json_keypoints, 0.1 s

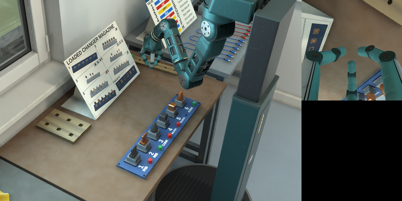R 441 -154 99, 0 4 -100, -100 -6 0, 27, tips 0 -22 152, 19 11 152, -19 11 153. Base. Camera -394 1345 1264, 37 -68 -63, -86 -52 5
{"arm": {"points": [442.0, -159.0, 219.0, 464.8, -152.3, 99.1, 418.1, -155.1, 99.2], "thumb": [0.0, -21.8, 152.2], "index": [18.5, 10.7, 152.1], "middle": [-18.9, 10.9, 152.6]}, "base": [0.0, 0.0, 0.000]}

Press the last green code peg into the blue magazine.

{"arm": {"points": [489.7, -200.0, 208.7, 514.6, -189.1, 89.5, 467.5, -192.8, 88.7], "thumb": [0.0, -21.5, 151.9], "index": [18.9, 10.6, 152.1], "middle": [-19.3, 11.0, 152.7]}, "base": [0.1, 0.0, 0.000]}
